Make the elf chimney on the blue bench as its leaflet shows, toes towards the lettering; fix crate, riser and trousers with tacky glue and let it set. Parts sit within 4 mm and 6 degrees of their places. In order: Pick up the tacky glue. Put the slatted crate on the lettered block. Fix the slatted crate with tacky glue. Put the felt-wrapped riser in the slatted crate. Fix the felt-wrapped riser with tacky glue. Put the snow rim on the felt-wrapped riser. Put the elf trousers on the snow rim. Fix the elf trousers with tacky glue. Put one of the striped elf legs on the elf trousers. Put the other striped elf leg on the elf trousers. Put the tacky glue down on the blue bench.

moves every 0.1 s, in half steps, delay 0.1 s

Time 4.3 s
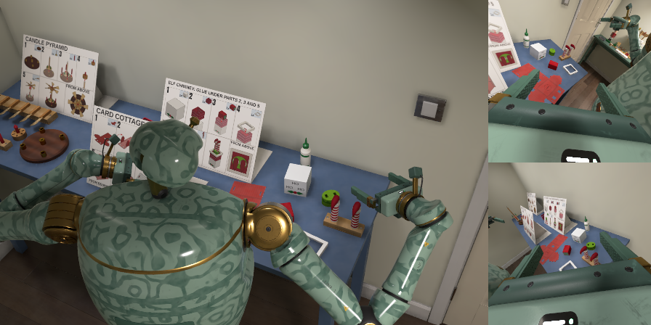C543 R575751492454530584589508545110e560773401 L430761517594533508514482403110e320765475

hold
B502500502
B506501509
B512503517
B518505526
B523506534
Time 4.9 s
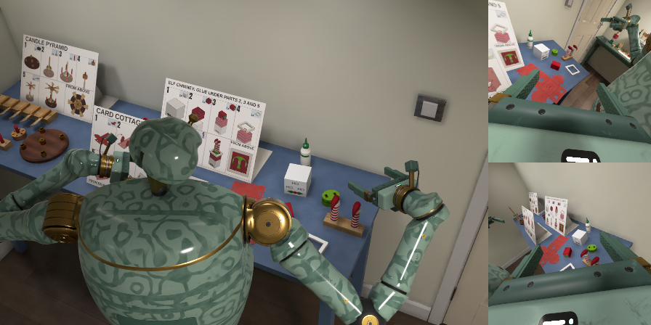C543 R573751500452530582587508548110e560773406 L427761520594533511518482403110e318765475

L499500502 B528507540
B532508545
B534509548
B535510550
B535510550
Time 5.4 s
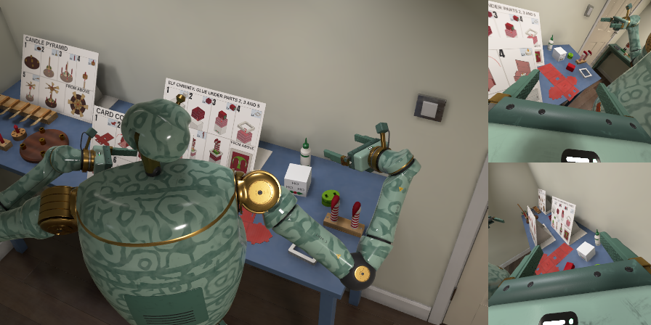C543 R559752531441530575580508560110e560773438 L412761531591533524531482407110e311765471

B533509548
B530508544
B527507539
B523505532
B517504524
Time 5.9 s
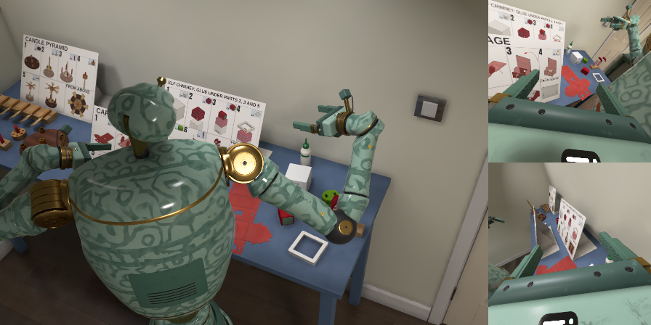C543 R536752567428530563568508573110e554773474 L391761541586533540547482414110e302765464

B511503515
B505501507
hold
hold
hold
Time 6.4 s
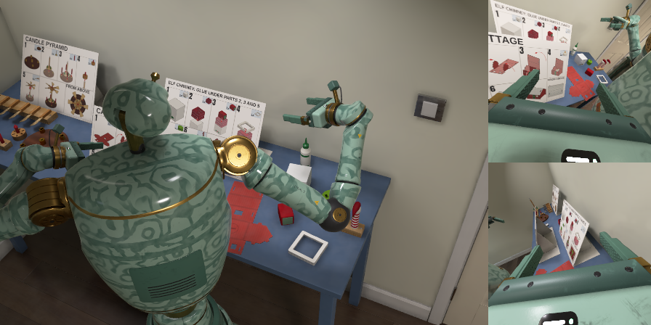C543 R530752574426530560565508576110e551773484 L386761542584533543550482415110e300765462

hold
R501518524499498497460
R505540548500496496460
R506558568500496496466
R509568575499496494500
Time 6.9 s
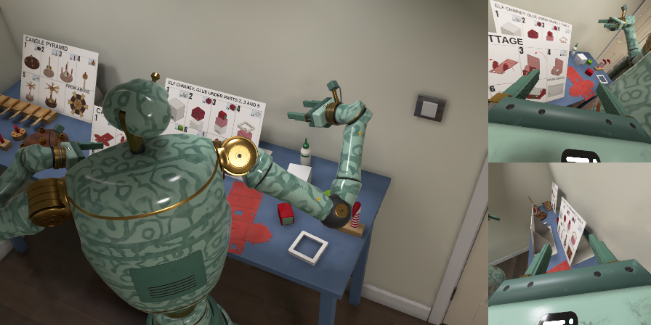C543 R531757581425532559563507577070e552773487 L387761542584533543550482415110e300765462

R516578567498494492500
R526588555499494490500
R535596537500494493500
R541600522500496493500
R546602510500496493500
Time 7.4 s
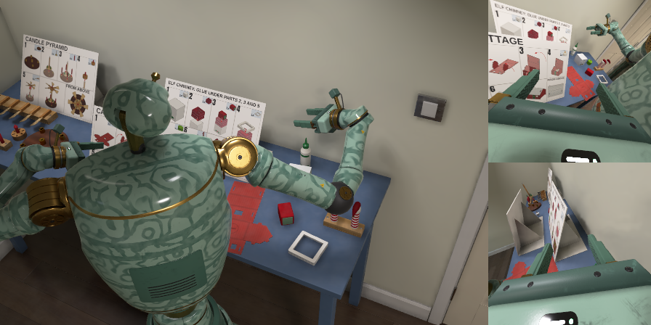C543 R537779595424536554559505581068e555771498 L387761542584533543550482415110e300765462

R546600506498496492500
R546600506498494492500
R545596508498494492500
R542588506500496493500
R536576504500498493500
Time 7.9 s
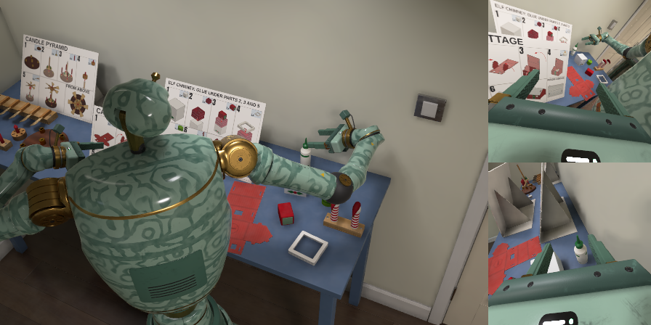C543 R548805596423541549555502584068e555770506 L387761542584533543550482415110e300765462

R527556503499498494500
R518536502
R509518501499500497500
hold
hold
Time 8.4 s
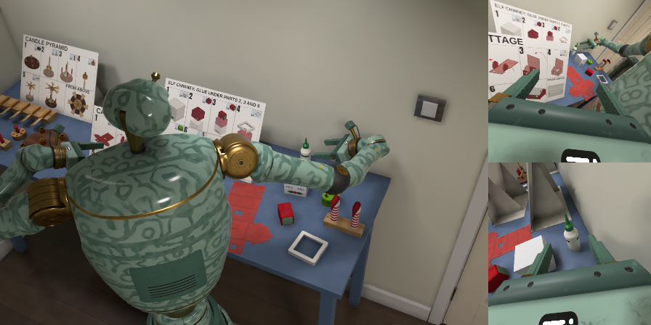C543 R553816597424543548553500585068e554770515 L387761542584533543550482415110e300765462

hold
hold
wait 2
R490522508
R479544515
R473558520
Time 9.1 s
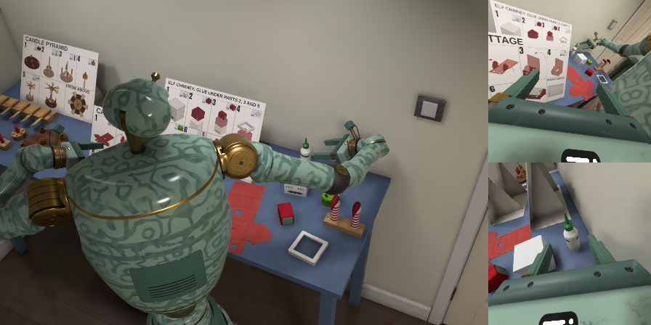C543 R553818597424544548553500584068e554771516 L387761542584533543550482415110e300765462

R471558519
R471550519
R471542519
R470530521
R468524520
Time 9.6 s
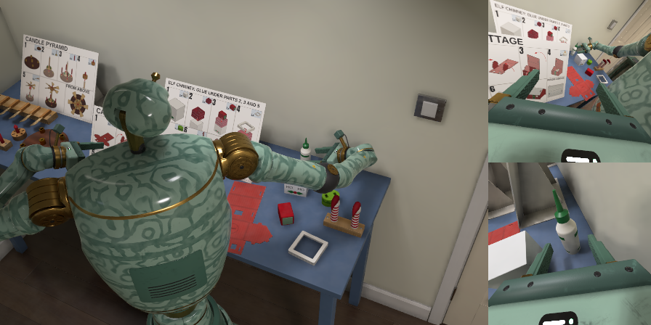C543 R545831603424543548553500585068e547777524 L387761542584533543550482415110e300765462

R471518519
R476514515
R485508509
hold
hold
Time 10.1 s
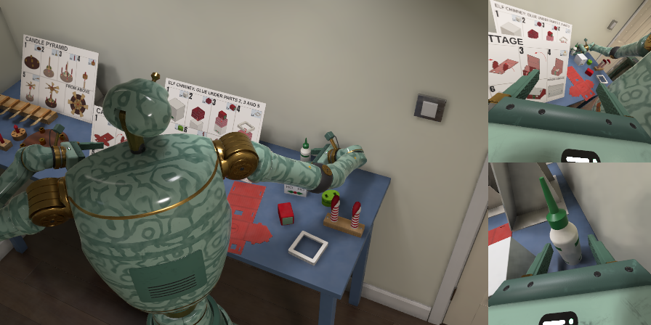C543 R538836607424544548553500585068e544780527 L387761542584533543550482415110e300765462

hold
hold
R500500500500500500465
hold
hold
R500498500
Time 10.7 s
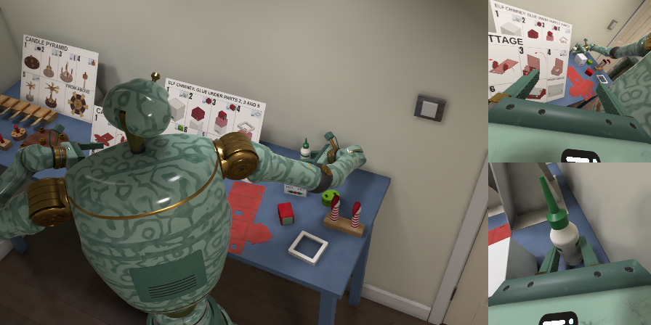C543 R538836607424544548553500585037e544780527 L387761542584533543550482415110e300765462

hold
R500498500500500500494
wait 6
R498470499e507502478
R496442500
R481422493
R465418487
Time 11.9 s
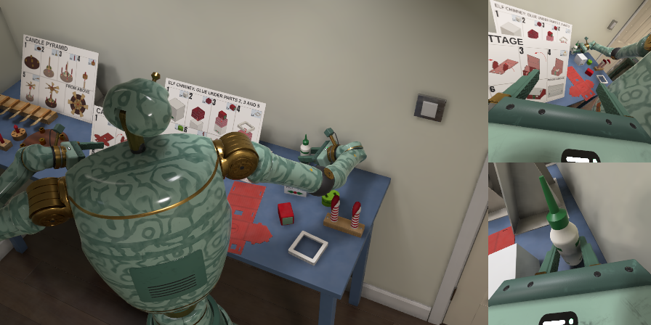C543 R538831607424544548554500584037e545780523 L387761543584533543550482415110e300765462

R451418483
R442420479
R433428478e501506451
R430436476e496510459
R429450478e494510465
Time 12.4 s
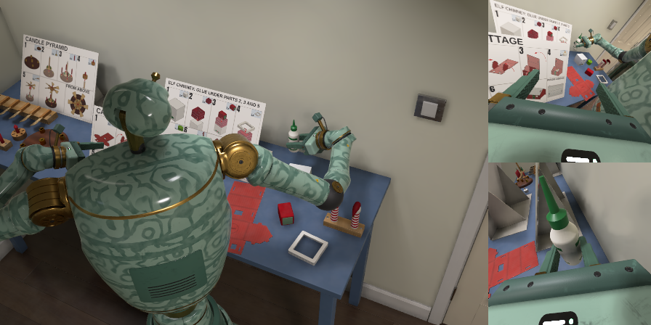C543 R525810603425544548554500584037e549779507 L387761542584533543550482415110e300765462

R433464478500498500500e494510472
R447476482
R463482488
R481490493
hold
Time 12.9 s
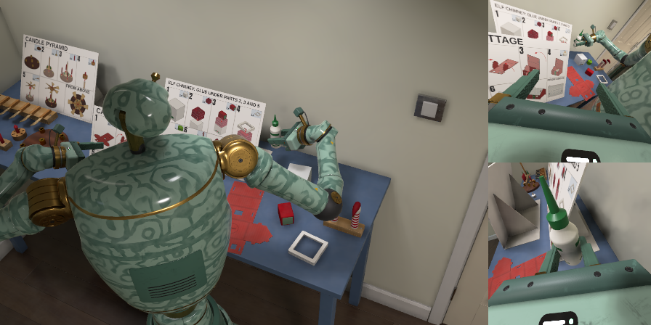C543 R510801599424544548554500584037e548781500 L386761542584533543550482415110e300765462

hold
hold
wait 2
B502504495
B504511485
B507519474
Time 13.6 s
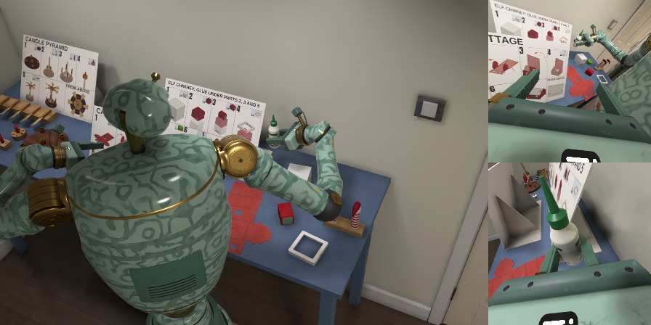C543 R510801598424544548554500584037e547781500 L387761543584533542550482415110e300765463

B511527463
B514534453
B517540444
B520546436
B522551429
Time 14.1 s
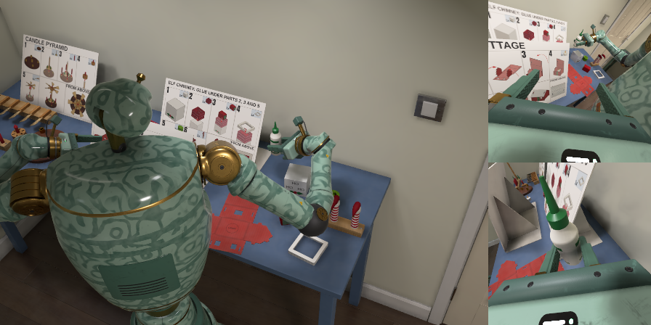C543 R511801588432544558565500576037e534781485 L381761550590533530537482409110e284765484

B524554424
B526557420
B526558418
B527559416
B526559417
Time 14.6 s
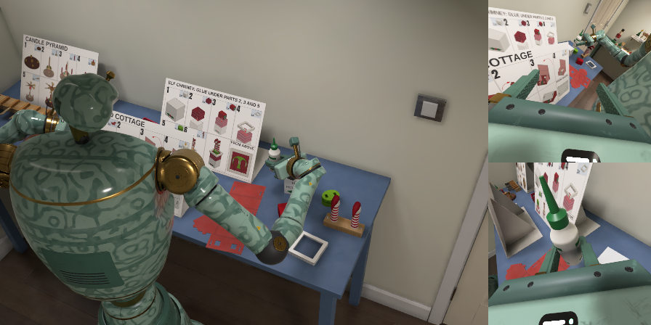C543 R510801567450544575583500555037e504781462 L374761567594533504511482402110e263765530

B525557420
B524554425
B522550430
B520545437
B517540445
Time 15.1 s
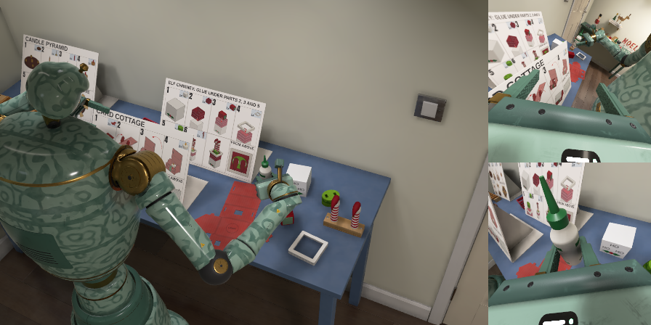C543 R502801548473544586595500530037e468781449 L372761586592533478483482403110e255765581

B514533454
B510526464
B507518475
B504510486
hold
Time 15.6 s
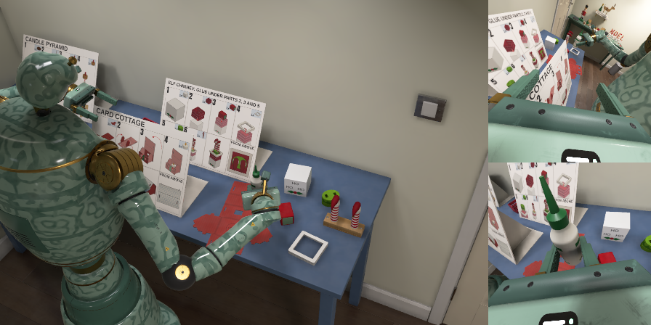C543 R496801539487544589599500515037e447781446 L374761596587533464468482407110e257765609

hold
hold
hold
hold
L505504529503506502500
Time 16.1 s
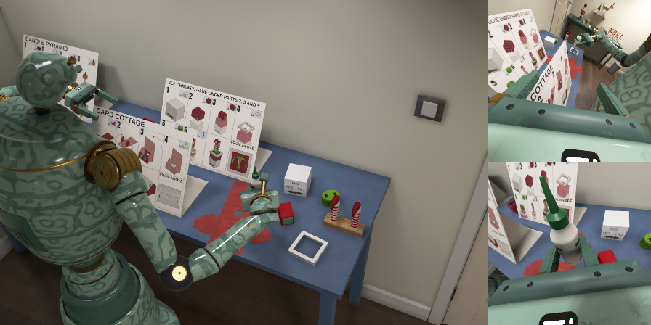C543 R496801538488544589599500514037e446781446 L374761596587533463468482407110e257765610

L508508562508510505500
L512510589513514506500
L515512602516516508500
L516514608516518508500
L515516610517518511500
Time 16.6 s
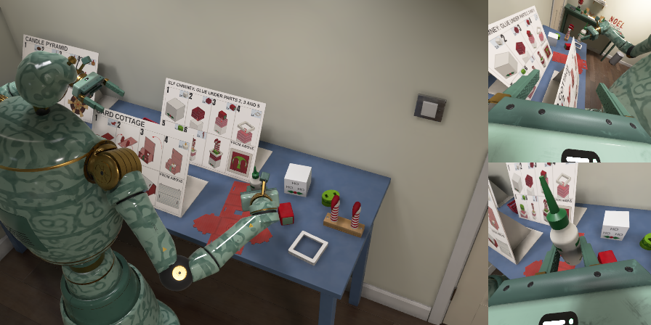C543 R496801538488544589599500514037e446781446 L377764613582539458459488409110e266766617

L512522610517520511500
L509530608518518512500
L505552599519514515500
L500572588520512517500
L495592571520508520500
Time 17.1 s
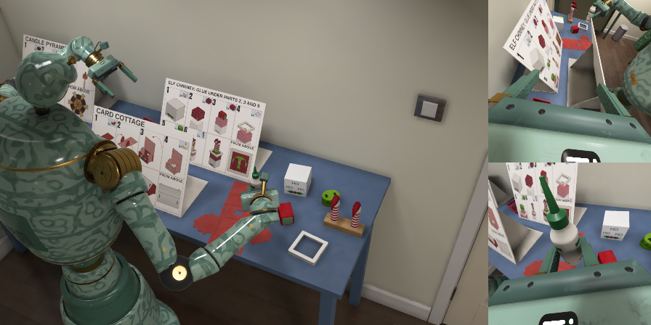C543 R496801538488544589599500514037e446781446 L380771640570553452445496416110e283760628

L489604557519504522500
L485612545519500522500
L485612542517500521500
L485604538516502520500
L487590532514502519500
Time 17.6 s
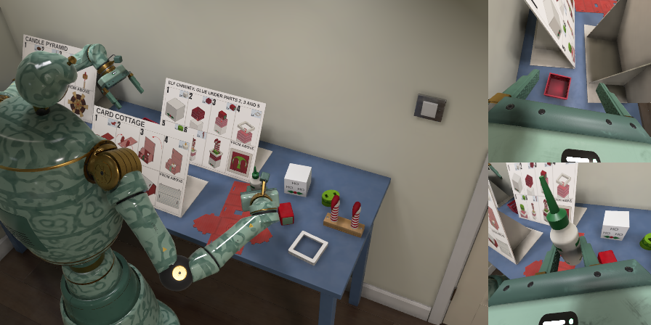C543 R496801538488544589599500514037e446781446 L378794654558570458442499419110e292760630

L490568522512500515500
L493546515509500508500
L497522508505500503500
L498506503
hold
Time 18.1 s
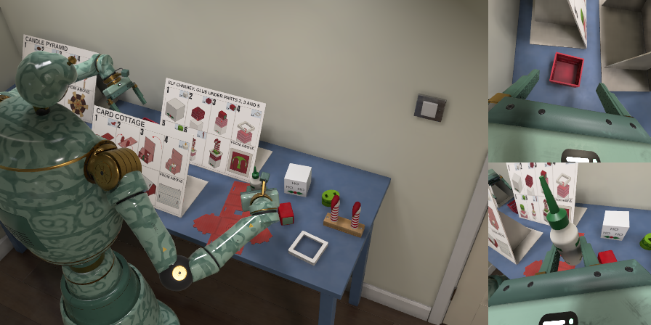C543 R496801538488544589599500514037e446781446 L376813661549580464440500420110e297762630

hold
hold
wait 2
L510522495
L520546487
L525556483
